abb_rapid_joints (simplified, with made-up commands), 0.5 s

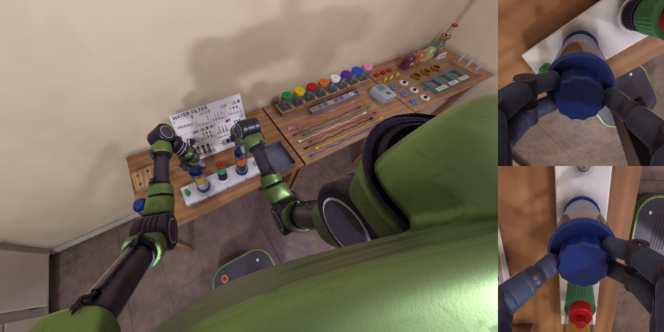R joints 3 10 98 7 -68 169, 593 -237 241, 0 0 -100, -99 -13 0, 36, tips 0 -26 145, 12 27 146, -12 27 147. L joints -17 31 66 39 -108 79, 590 -2 242, 0 0 -100, -60 -80 0, 36, tips 0 27 145, 12 -26 146, -12 -26 146. Torso joints 840. Base. Camera 96 -32 1009, 45 -23 -87, -45 -89 0
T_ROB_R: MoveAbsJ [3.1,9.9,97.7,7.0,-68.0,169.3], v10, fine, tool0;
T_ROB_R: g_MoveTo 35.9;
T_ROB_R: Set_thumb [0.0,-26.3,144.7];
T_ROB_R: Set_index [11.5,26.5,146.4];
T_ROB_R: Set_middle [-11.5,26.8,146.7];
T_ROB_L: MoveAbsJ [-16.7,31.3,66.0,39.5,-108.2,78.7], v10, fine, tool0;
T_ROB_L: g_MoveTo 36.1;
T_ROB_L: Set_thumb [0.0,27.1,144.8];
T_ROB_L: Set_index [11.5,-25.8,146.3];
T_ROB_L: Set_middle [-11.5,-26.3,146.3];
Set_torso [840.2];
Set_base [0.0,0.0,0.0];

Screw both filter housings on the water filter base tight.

T_ROB_R: MoveAbsJ [6.5,11.8,95.2,24.4,-75.0,142.0], v150, fine, tool0;
T_ROB_R: g_MoveTo 41.3;
T_ROB_R: Set_thumb [0.0,-28.7,144.9];
T_ROB_R: Set_index [11.5,28.8,146.6];
T_ROB_R: Set_middle [-11.5,29.2,146.9];
T_ROB_L: MoveAbsJ [-16.4,26.0,74.7,40.0,-95.4,99.6], v80, fine, tool0;
T_ROB_L: g_MoveTo 41.1;
T_ROB_L: Set_thumb [0.0,29.4,145.1];
T_ROB_L: Set_index [11.5,-28.3,146.5];
T_ROB_L: Set_middle [-11.5,-28.8,146.5];
